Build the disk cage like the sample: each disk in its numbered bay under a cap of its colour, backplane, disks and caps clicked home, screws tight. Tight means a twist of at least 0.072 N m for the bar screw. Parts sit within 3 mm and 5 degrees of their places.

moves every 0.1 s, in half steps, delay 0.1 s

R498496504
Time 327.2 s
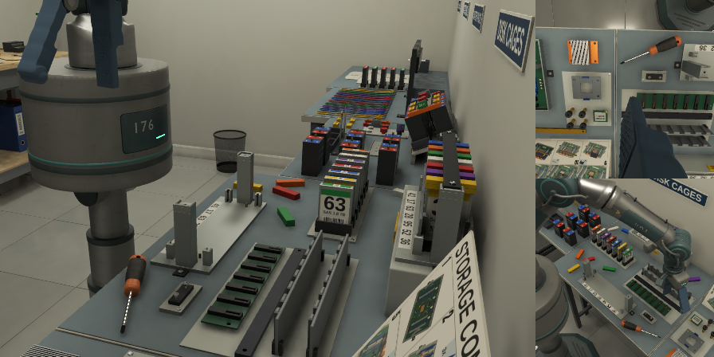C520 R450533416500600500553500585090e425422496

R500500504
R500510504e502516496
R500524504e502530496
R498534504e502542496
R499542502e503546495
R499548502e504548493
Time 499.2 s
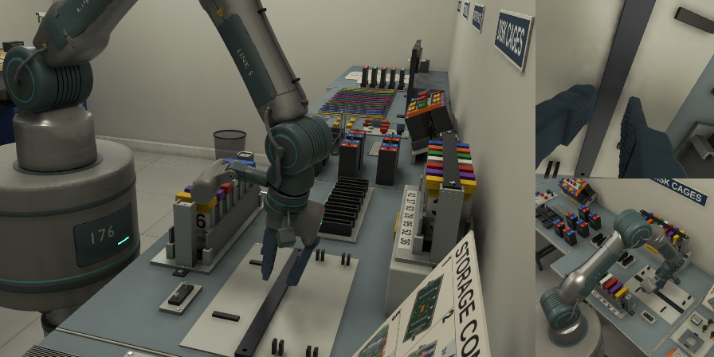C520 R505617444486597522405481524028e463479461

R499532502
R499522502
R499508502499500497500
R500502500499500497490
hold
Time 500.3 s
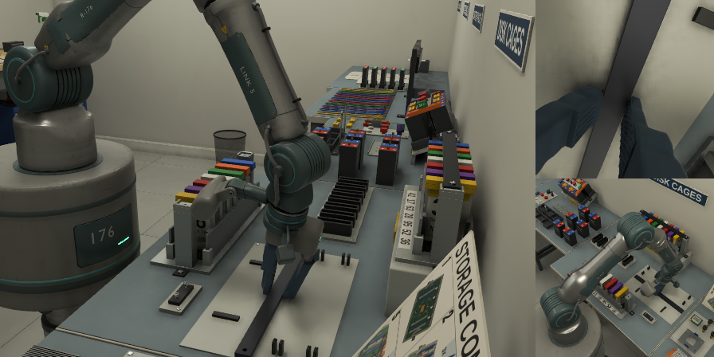C520 R506623444487597522405482525023e466483460

R474434550
R464430574
R456430588
R454432596
R454432596
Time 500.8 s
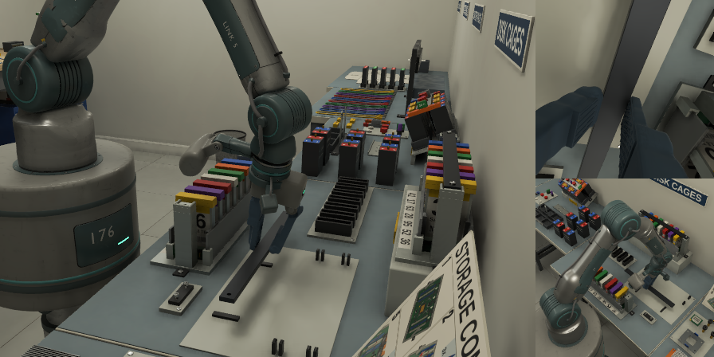C520 R498607459488597521405482525023e456467472

R452434597
R451438598
R450446605
R448456608
R450470605
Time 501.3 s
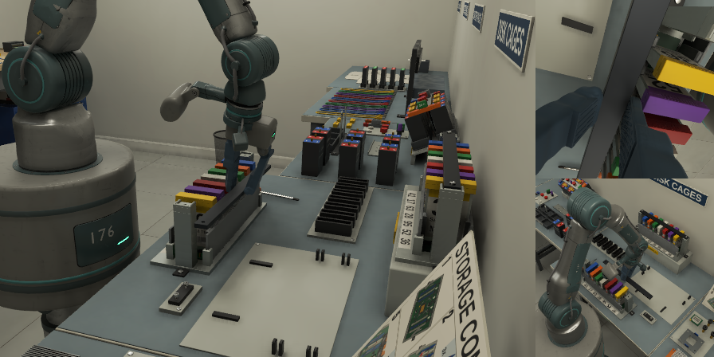C520 R486591486487597520405482525023e439451489

R454484593
R468496562
R483504532
R494504512
hold
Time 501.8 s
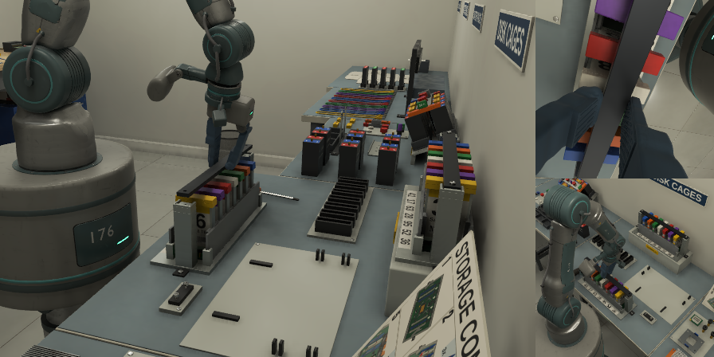C520 R476588506487597521405482525023e431447499

hold
hold
hold
R496502498497500501500
R495508497496498500500
R496510498
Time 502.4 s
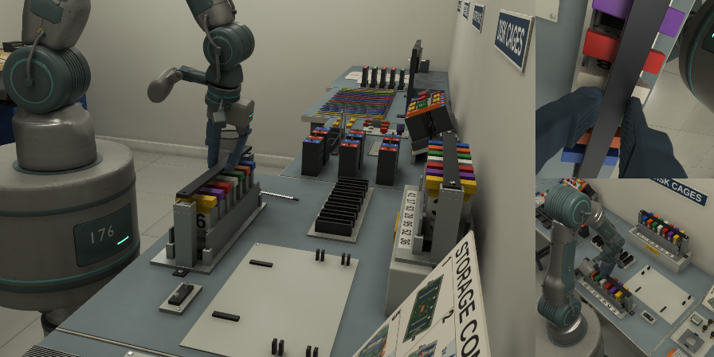C520 R476589506486597520405481525023e431447499

R497508501
R497504501
R498502504
R499502502
R497502501503500499500
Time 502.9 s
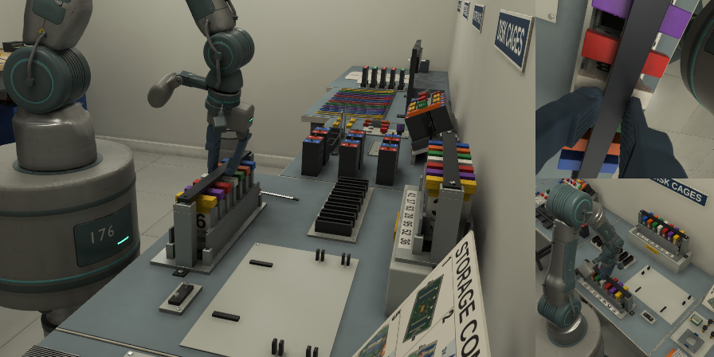C520 R476591506486597519405482525023e433448499

R498502499
hold
R498500499
hold
R496498498
hold
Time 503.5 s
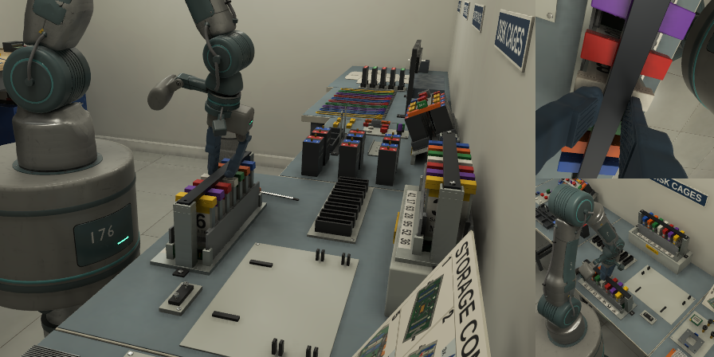C520 R476592506487597521405482525023e435448499

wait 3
R497498501502500501510
R497498501502500501506
hold
R498500499
R498500499
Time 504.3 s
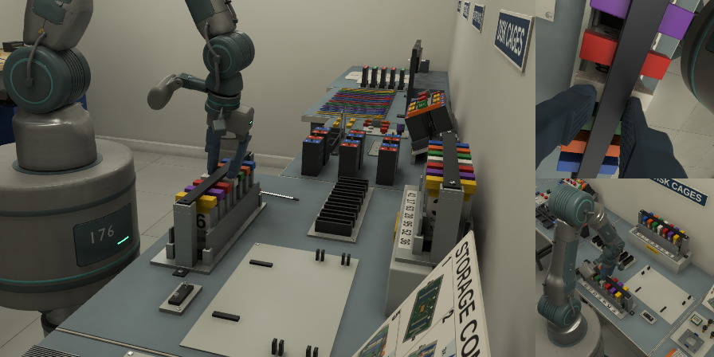C520 R476592506486597521405481524028e435448498

R498494499
R496488500
R496474500
R493464501
R496464500
R496472500
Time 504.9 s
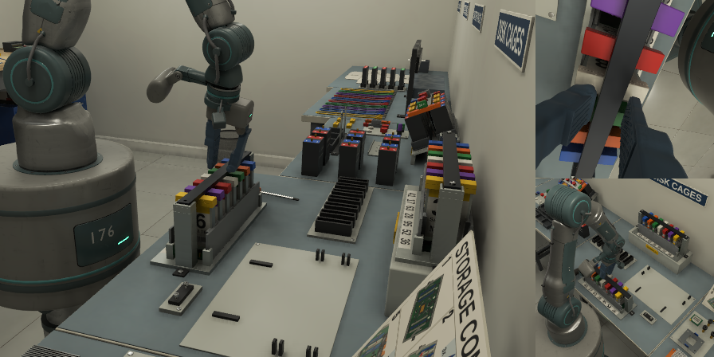C520 R476588506486597521405481524029e430447499

R498484499
hold
hold
hold
hold
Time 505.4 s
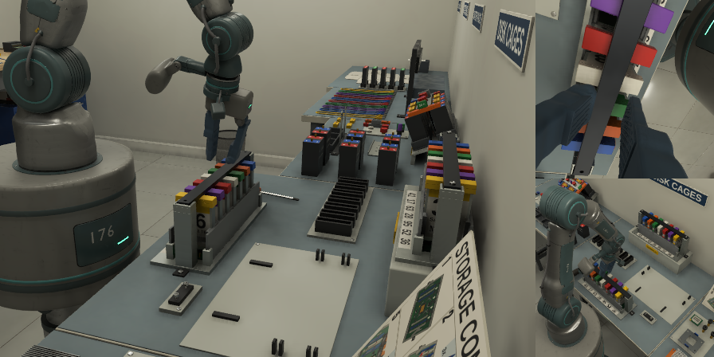C520 R476584506486597521405481524029e427446499

B499494500
B496483500
R495496497 B493471500
B490460500
B488451501
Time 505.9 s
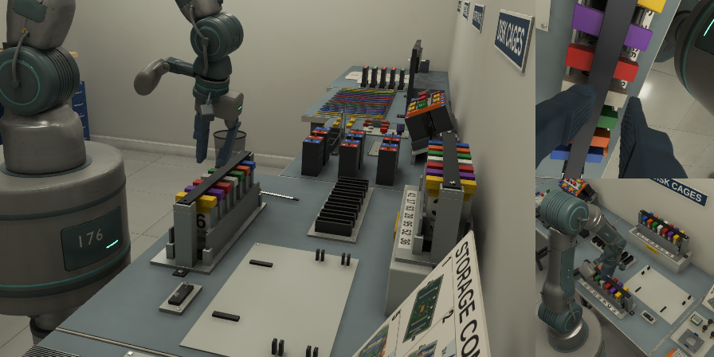C520 R469584500486597521405481524029e422445494

B487444501
B486439501
B486437500
B486438500
B486441500
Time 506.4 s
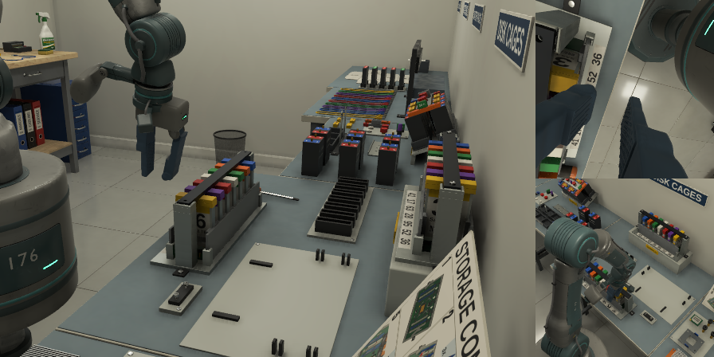C520 R446584477486597521405481524029e400445473

B487445501
B489453501
B491462500
R501500503498500499500 B493473500
B496485500
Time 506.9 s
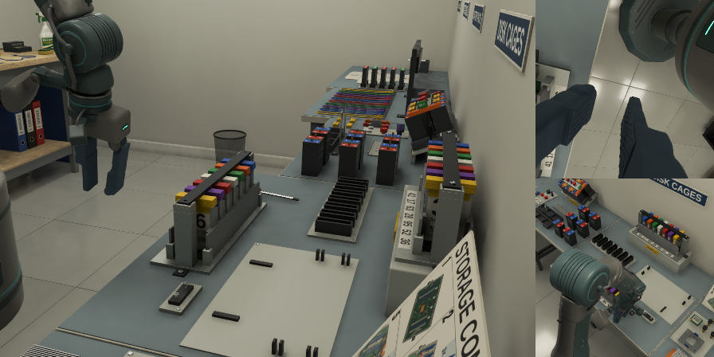C520 R427584459487597522405481524029e380446453

R500498504
hold
hold
hold
hold
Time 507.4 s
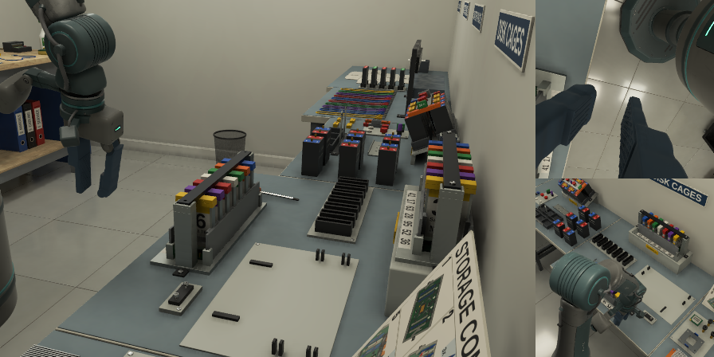C520 R426584458487597521405482524029e376445450

R500494496495498506500
R505490494490492515487
R515490488478482529500
R524494481462476543500
R532498474446468546500
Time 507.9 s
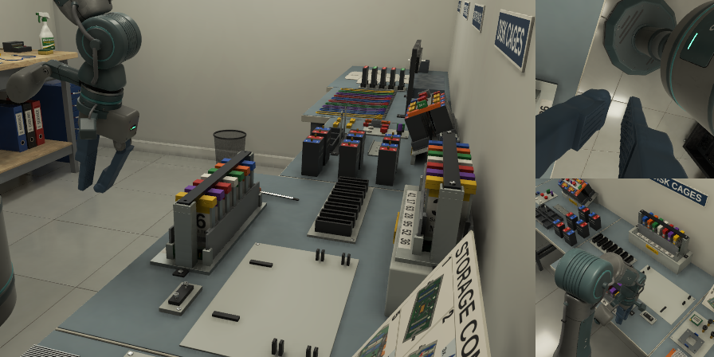C520 R428583455470595507407469518016e382448452

R535498471439462543500
R539498469434458535500
R542498468432454526500
R545498470433446512500
R548498469436440502500
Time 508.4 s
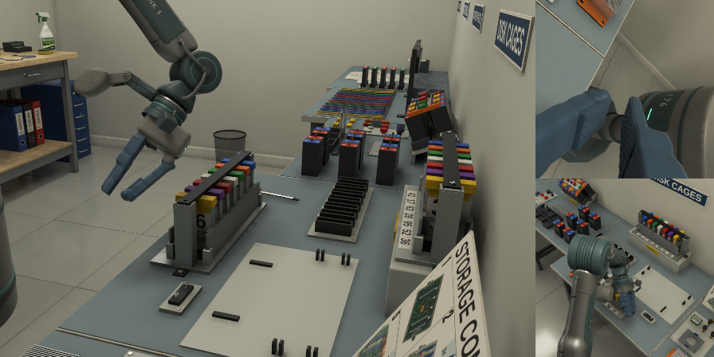C520 R439583447452566443416447511016e409464468

R552498471444434491500
R555500472452428484500
R558502476464422474500
R559508479477418470500
R556514484493418467500
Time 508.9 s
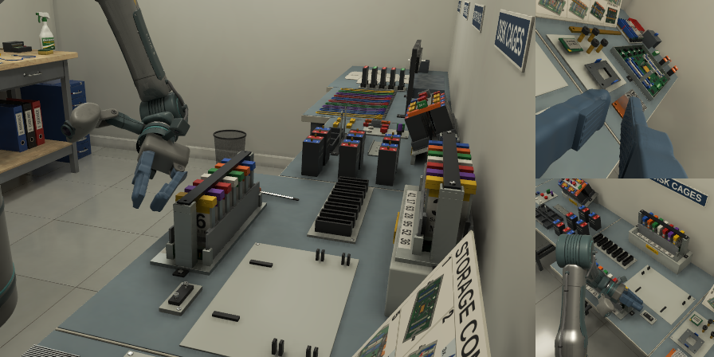C520 R455583440511533406412459475016e414474485

R554520488504418466500
R548538491515424472500
R541558495524432476500
R533582497528444481500
R523604499527454487500
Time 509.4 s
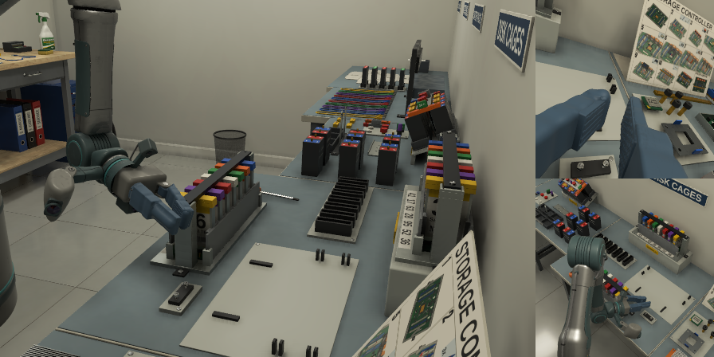C520 R469594438575528440441487420016e421479479

R513600498520468492500
R504574497513482496500
R496540498507492499500
R495514497503496499500
R495502497
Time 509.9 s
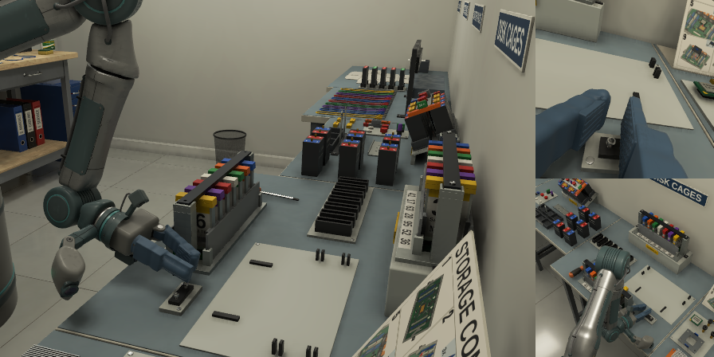C520 R473613438587530461458502409016e438501467

hold
hold
R498502499497502501500
R498508499495502502500
R500514500495500502500
R500516500495500502500
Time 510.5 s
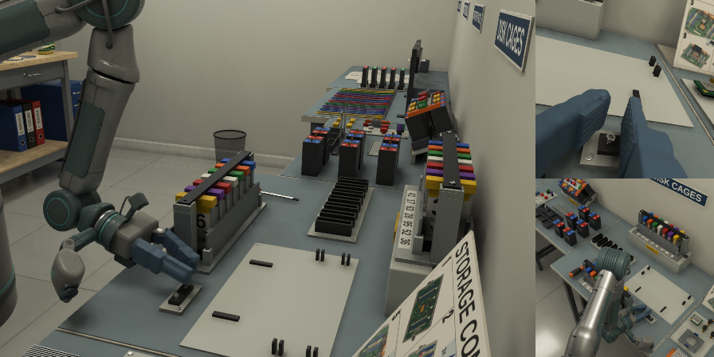C520 R473615438587530460458501409016e438503467

R500512500
R499504502498500499493
R497500501
hold
hold
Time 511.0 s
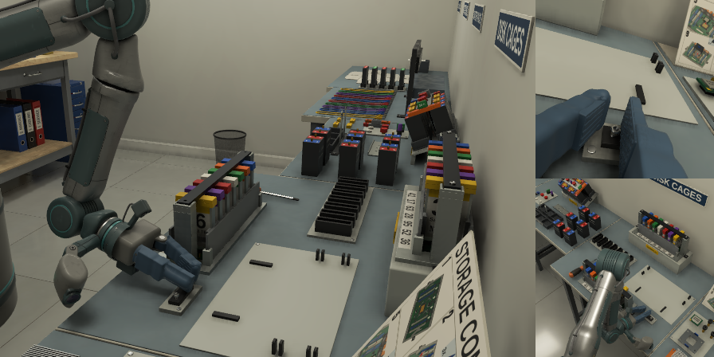C520 R473618438587529459458498409013e440507468

R498496499500500500497
hold
hold
R496492500
R496484500
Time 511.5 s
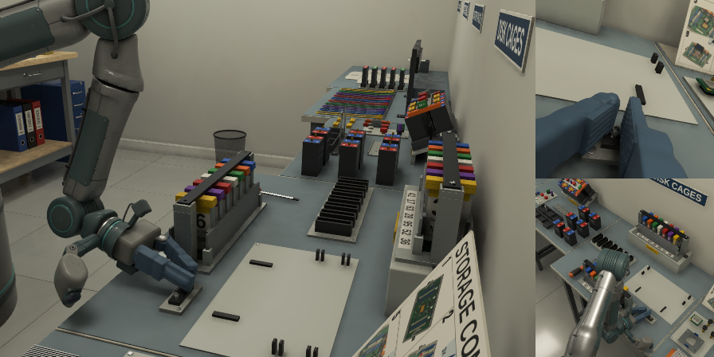C520 R473618438587529459458498409007e440507468

R497468501
R497452501
R498432504
R500412509
R501398523
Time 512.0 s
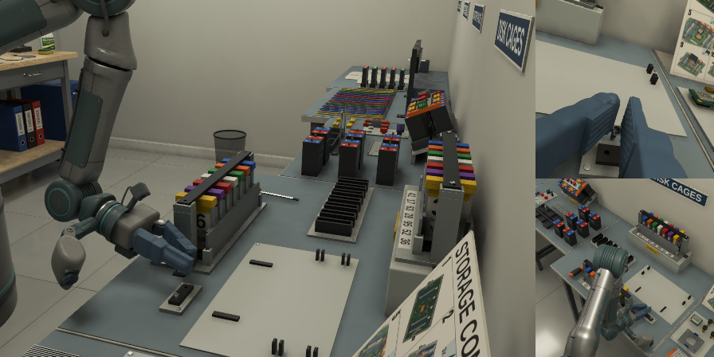C520 R473608438587529459458498409007e435496468

R503394538
R510412562
R517440588498500499500
R521468610493500496500
R523484620488498494500
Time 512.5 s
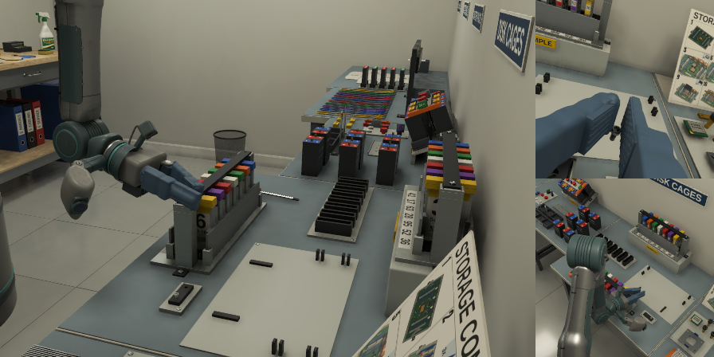C520 R476585452587529459458497409007e414471477

R525490624484496492500
R524492623486496493500
R523494625494496495500
R522494627501492498500
R524494627508490502500
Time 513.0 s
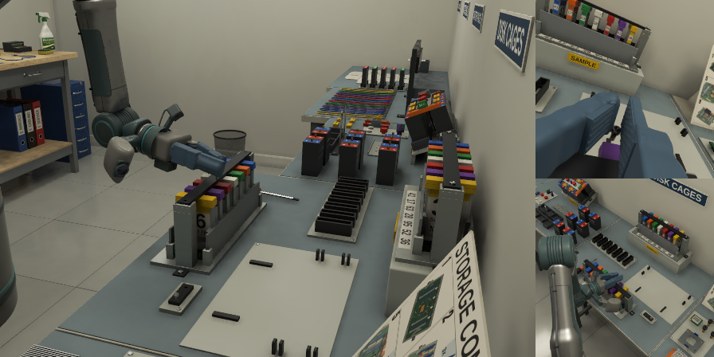C520 R483582486589519458459489409007e408477500

R524494626512488506500
R524496627514486507500
R524496627512486506500
R523500620509490505500
R520504608
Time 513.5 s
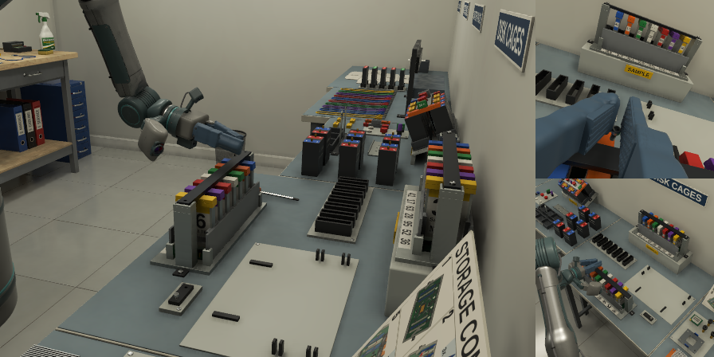C520 R491582521591527469469496405007e401479511

R514508577
R505510541502498501500
R502506514
R499500502
R498498499500498500500
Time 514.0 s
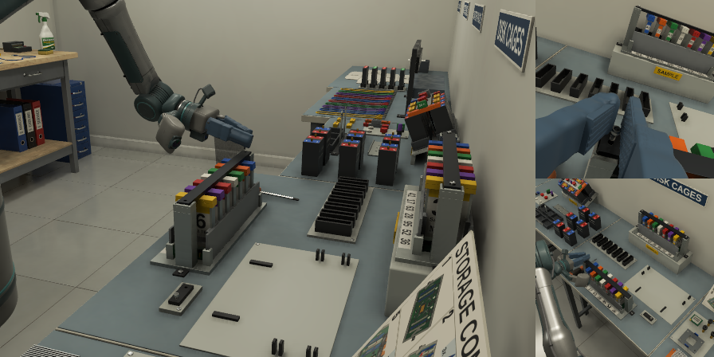C520 R494585539591529471470498405007e401486518

hold
hold
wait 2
R496494498
hold
R496496498
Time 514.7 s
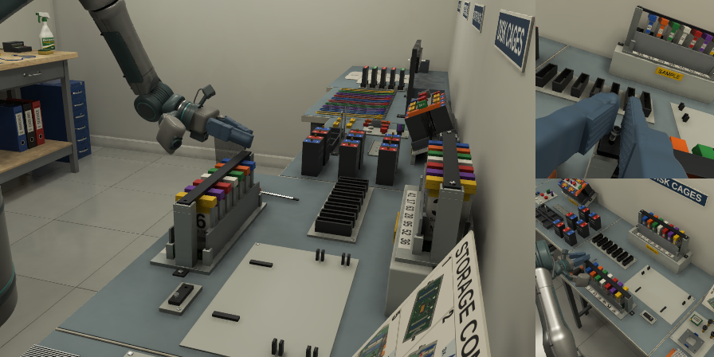C520 R494585539591529472471498404007e401486518

hold
hold
R498500499497500501500
R498502499495500502500
R497506501
R497510501497500501500
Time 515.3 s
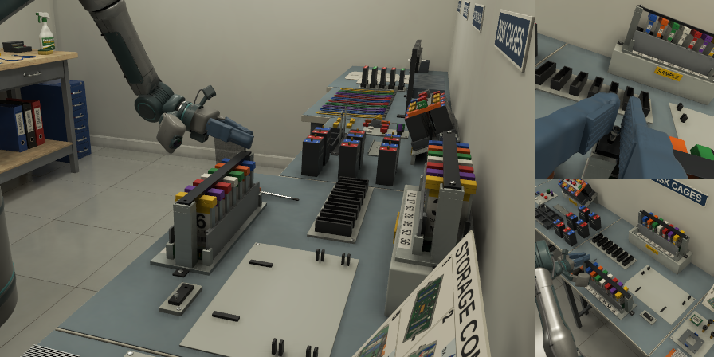C520 R495585539591529471471495404007e401486518

R498512499
R498508499
hold
hold
hold
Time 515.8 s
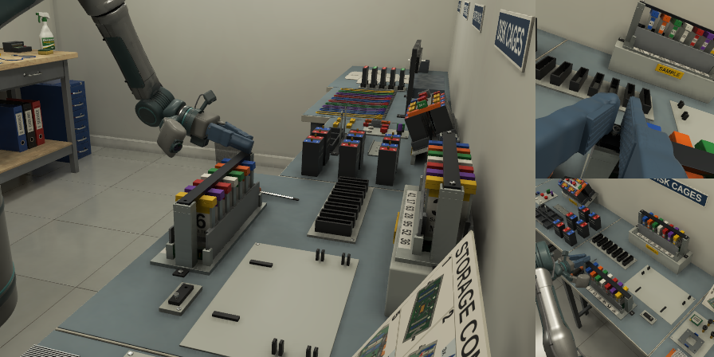C520 R495588539591529471471494404007e402488519

R496496498501500498509
hold
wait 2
R498494499
R496488498
R493476487
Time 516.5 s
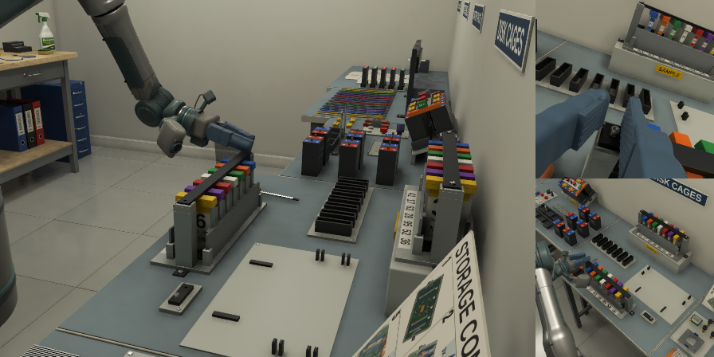C520 R495588539591529471471494404017e402488519

R491464470
R485464442
R478478412
R475490392498502499500
R474498382496504498500
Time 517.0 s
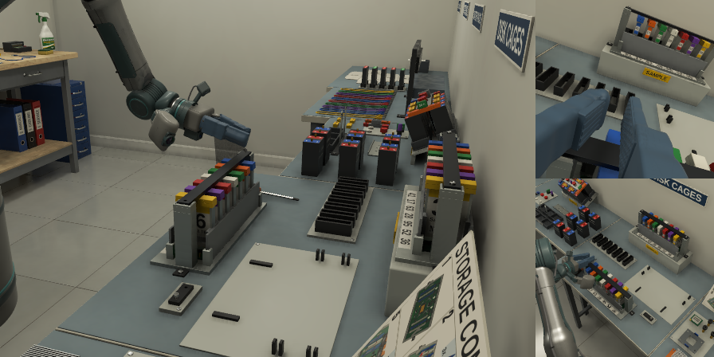C520 R492581527591529471471495404017e400479512

R473502380495508497500
R471502379494514495500
R471500379492518494500
R472502377490518493500
R472502377492516494500
